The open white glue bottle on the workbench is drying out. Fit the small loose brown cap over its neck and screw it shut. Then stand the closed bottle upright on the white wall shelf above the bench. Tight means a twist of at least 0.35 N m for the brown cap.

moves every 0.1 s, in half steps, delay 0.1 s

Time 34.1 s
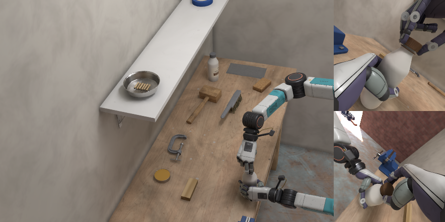C540 R565868579500600501451500413028t511524622i525567623m511568623r492528567l483530559e630817661 L564896584465528589594504535045t515486622i521423623m504430623r487425619l472423607e666853511

R501500499499582499500e518530504
R500500500497586500500t516544477i496476492m493474488l500501499
R499498501499578501500
R499498501501562501500t522544477i496479493m492473487r500501498 Lt498471492
R499498501500550500500t524544476m492472486
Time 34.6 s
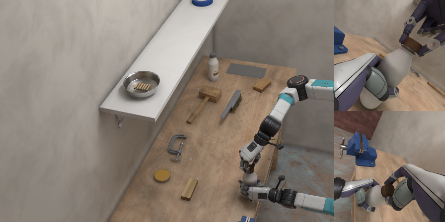C540 R566868579500600500407500464026t503525621i525563623m513569623r492528565l483531557e632824659 L564896584466528590594504534045t514486622i522423623m504430623r487425620l472422607e666852510

R500498500500546500500t526545476r500501498l501500500 L499500499
R500498500500536500500
hold
hold
hold
